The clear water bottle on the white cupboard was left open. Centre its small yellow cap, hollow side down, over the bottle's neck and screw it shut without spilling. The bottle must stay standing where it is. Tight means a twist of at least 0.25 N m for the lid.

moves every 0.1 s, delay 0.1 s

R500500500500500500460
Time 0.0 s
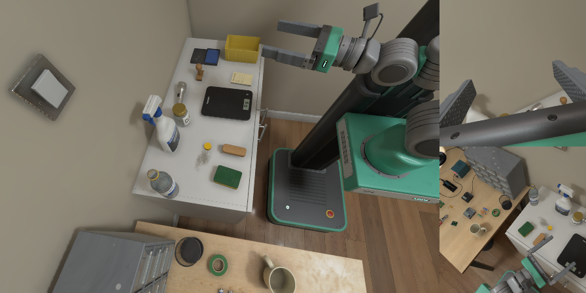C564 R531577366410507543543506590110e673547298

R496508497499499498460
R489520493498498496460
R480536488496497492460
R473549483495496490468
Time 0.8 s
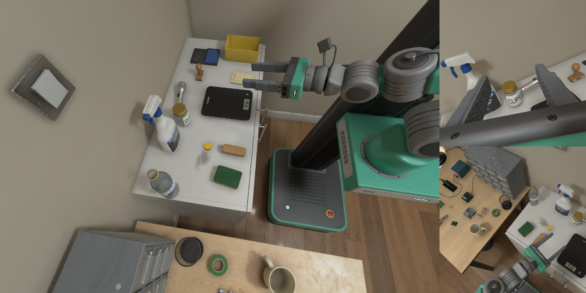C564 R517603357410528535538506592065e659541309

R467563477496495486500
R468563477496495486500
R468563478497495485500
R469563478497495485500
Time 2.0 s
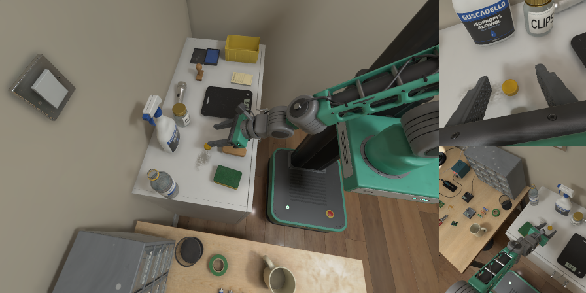C564 R491655338426564520527500596065e608548316

hold
hold
R499501500500500500480
R497505499
R494511498
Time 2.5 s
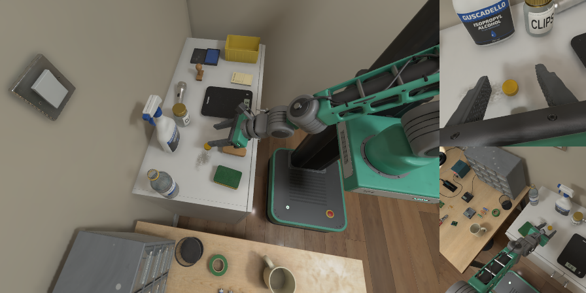C564 R491655338426564520527500596065e609548316

R491518496
R488523496
R487528496
R487529497
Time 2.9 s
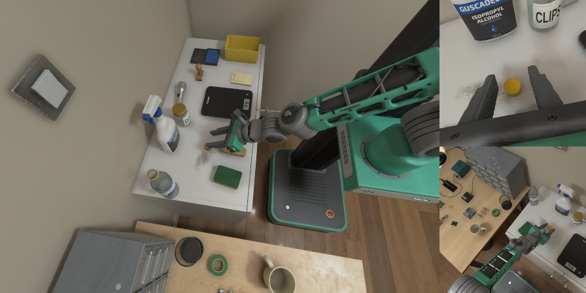C564 R487662337426564520527500596045e603551316

R489526498
R492520499
R495513500
R497508501500499500460
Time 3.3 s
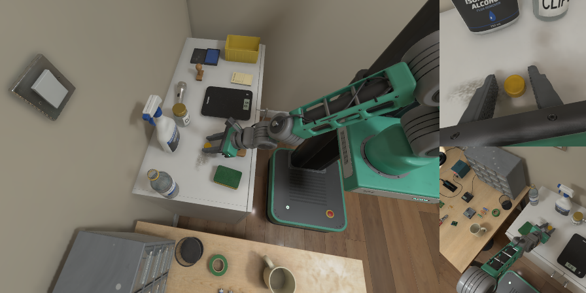C564 R484671336426564520527500596045e595558316

R499503501500499500460
R500501500500500500460
hold
R500500500500500500462
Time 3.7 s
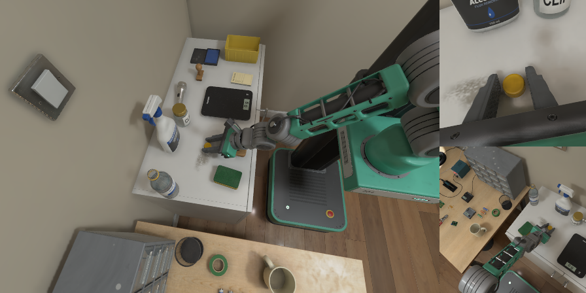C564 R483673336426564520527500596033e594559316

hold
R500499500
R500495500
R500490500
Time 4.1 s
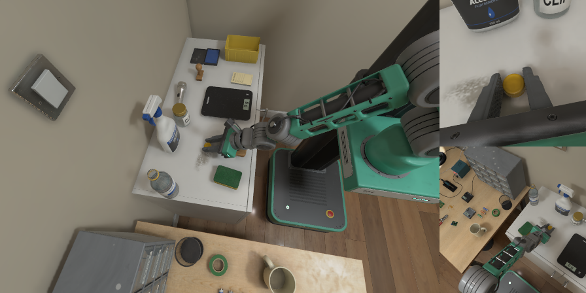C564 R483673336426564520526500596030e594559316

R500486500
R500485500
R500490500
hold
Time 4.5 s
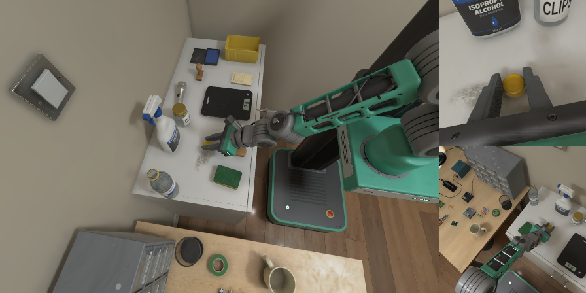C564 R483668336426564520526500596030e596557316

hold
R500499500
R500495500e501497500
R500488500e502490500
R500479500e503482499
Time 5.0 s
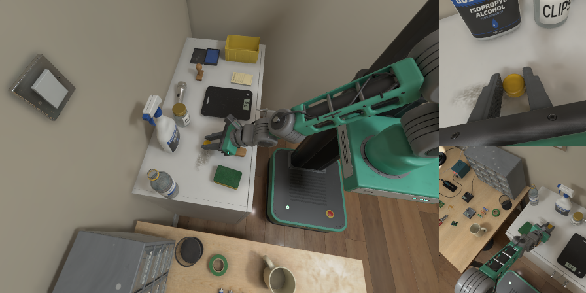C564 R483667336426564520526500596030e597556316

R500476500e503479499
R500479500e501480500
R500482500e500482499
R500483500e499482500
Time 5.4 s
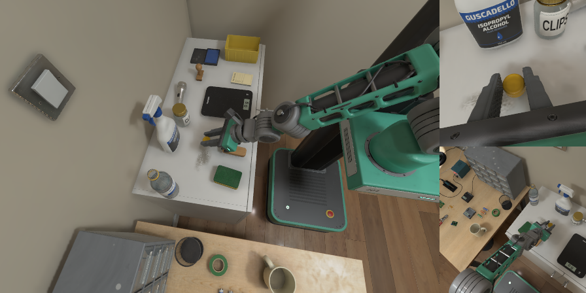C564 R483660336426564520526500596030e598549316

R500481500e500482499
R501482500e500483499
R500483500e500483500
R500484500e500483499
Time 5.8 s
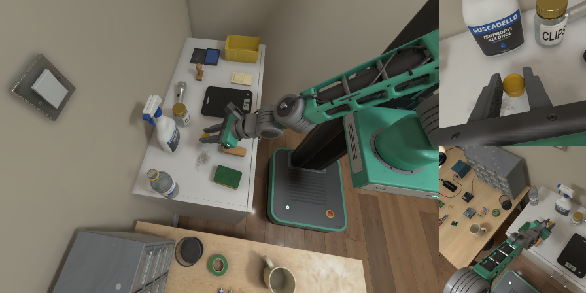C564 R483652336426564520526500596030e598542316

R500484500e499484499
R500485500e499484499
R500490500e496487500
Re497493499
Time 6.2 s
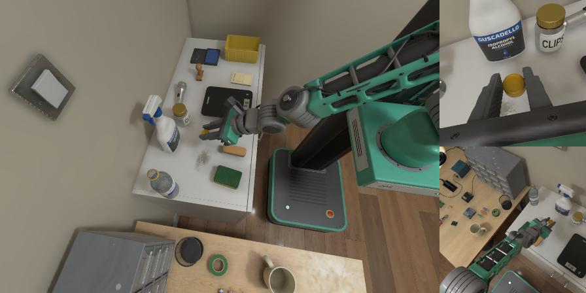C564 R483646336426564520526500596030e598536316

Re498498500
Re500500500
hold
hold
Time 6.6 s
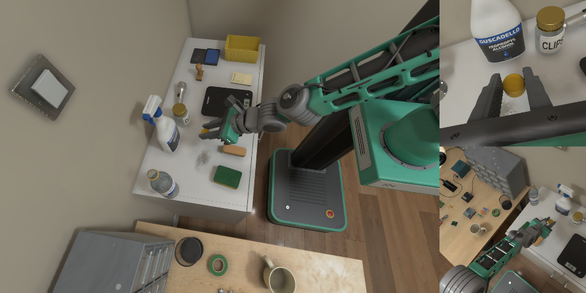C564 R483645336426564520526500596030e597534316

R497487496501494500500
R493474490501487500500
R486462480500478500500
R479460470499472499500
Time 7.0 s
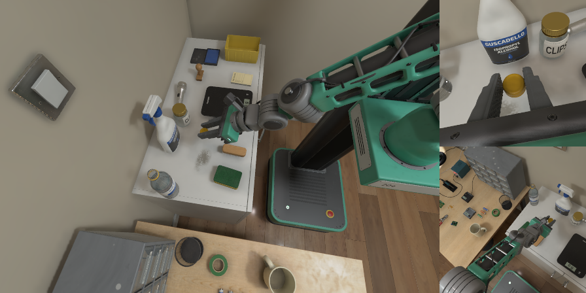C564 R482641335425564516520499598030e599532317

R471460461499468499500
R468462456500467500500
R466466452499466500500
R466469452499466500500
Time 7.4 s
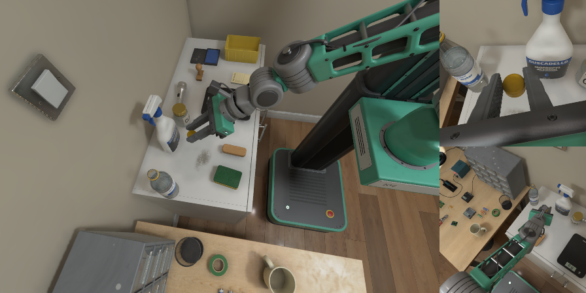C564 R473627322425565487483500598030e599529322

R464471451499466500500
R465475451499467501500
R467479453499469501500
R471486458499473500500
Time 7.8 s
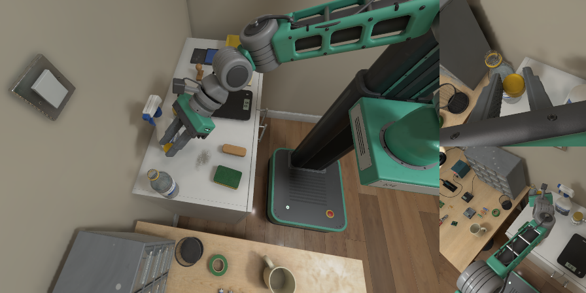C564 R460616304437565457444500583030e586538326

R478492467499479500500
R485498476499484500500
R492500486499491501500
R497501495
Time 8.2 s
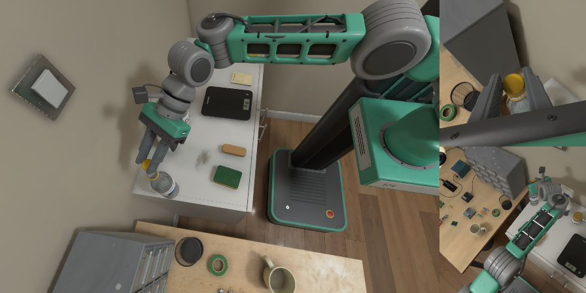C564 R451612290453565441422500563030e569557329

hold
hold
hold
hold
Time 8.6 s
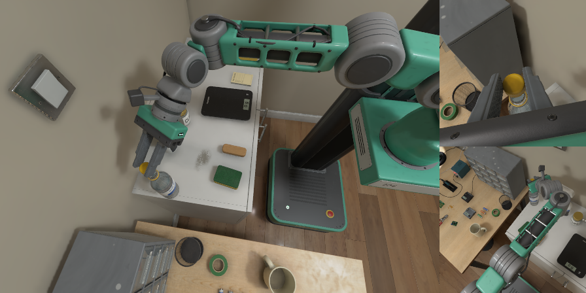C564 R450612289454564439420500560030e567561330

R501504500
R502509500
R502514499
R502514499
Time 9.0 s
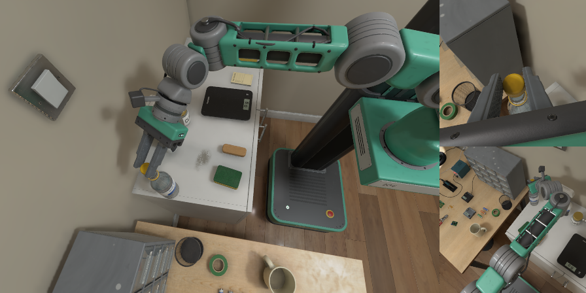C564 R450614289454564439420500560030e567561329

R501513499
R500510500
R500508500
R500507500
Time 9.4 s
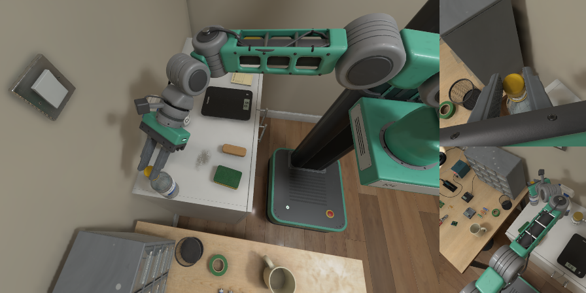C564 R451618289454564439420500560030e567561329

R501507500
R500506500
R500506500
R500505500501501499500
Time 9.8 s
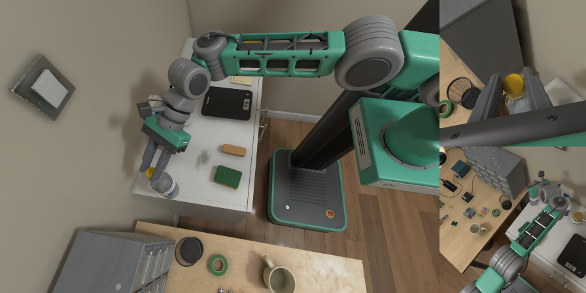C564 R451621289454564439420500560030e567562329

R500506500501504499500
R500508500501508498500
R501510501501513498500
R500511501501517498500
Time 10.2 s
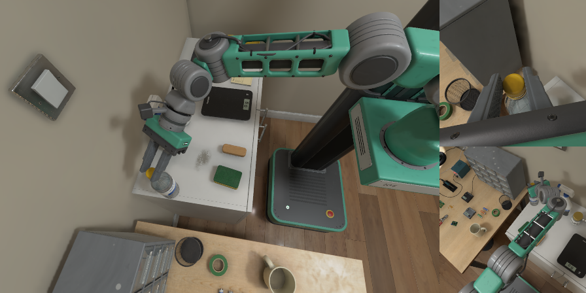C564 R451621289452564441423500563030e569559328

R500512501501521498500
R500512501501525498500
R501512501501527498500
R501512501501528498500
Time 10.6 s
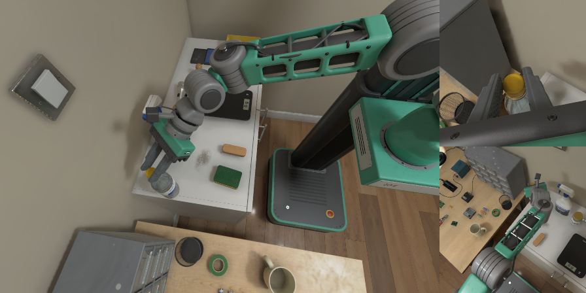C564 R450621289439564454440501580030e577547322

R501512501501527498500
R501512501501527497500
R501512501501527497500
R501512501501528498500
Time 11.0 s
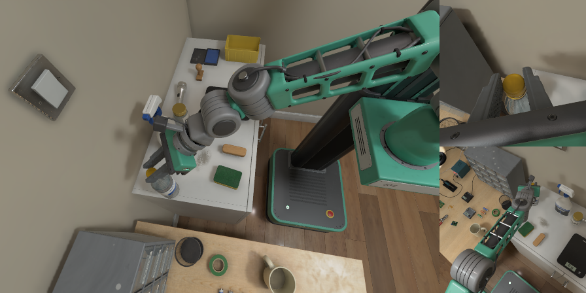C564 R450621290427564478471500596030e584540312

R502512502501528498500
R502512502501528498500
R502512502501527498500
R502512501501527497500
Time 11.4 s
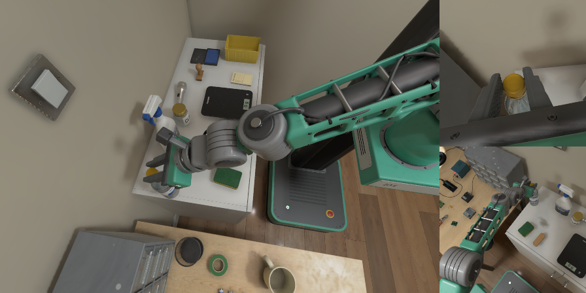C564 R450622291424564504505500600030e585540302

R502512501501527497500
R502512501501527498500
R502512501501525498500
R502512501501522498500
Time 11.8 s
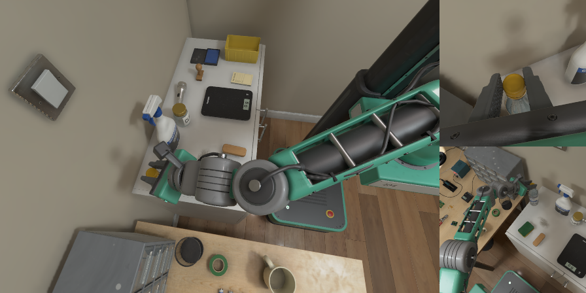C564 R450622291430564530539500592030e580547291

R502512501500518498500
R503512500500514498500
R502512500500509498500
hold
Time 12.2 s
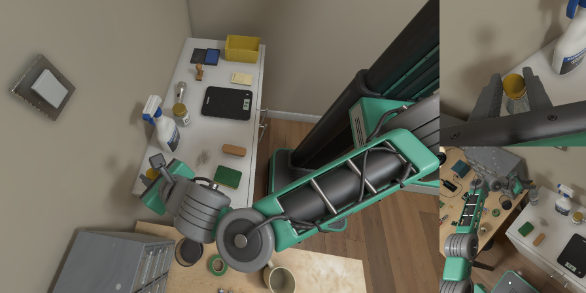C564 R450622292438564545558500581030e574561283

hold
hold
hold
R501506500500500498500
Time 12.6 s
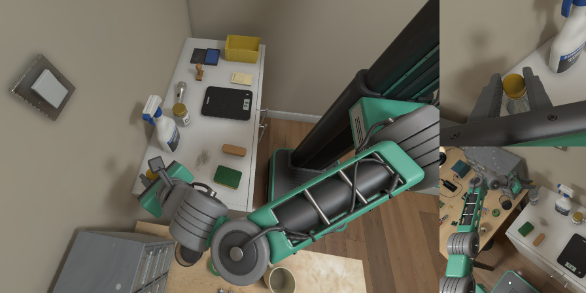C564 R451622292440564549563500578030e573564281

R500501500499500499510
R500500500499500500508
hold
hold
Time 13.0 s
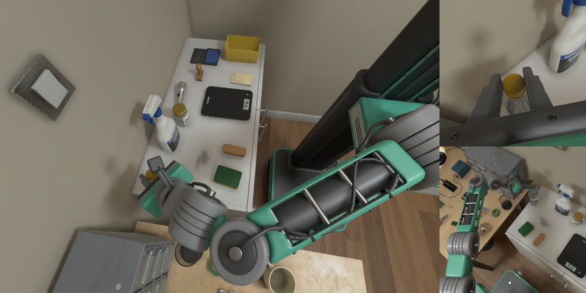C564 R450622292440564548563500578030e573563282

hold
hold
R500499500500499500500
R499499500500493500500
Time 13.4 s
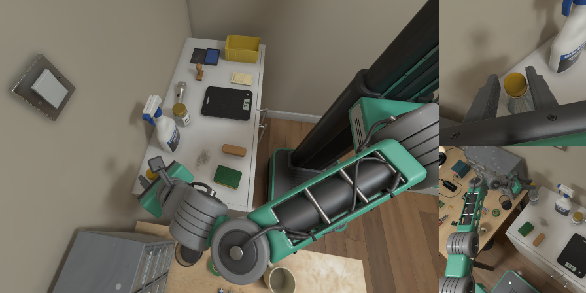C564 R451622292440564548563500578038e573563282

R499499500500486500500
R499499500500477500500
R500500499500470499500
R500501498500465499500
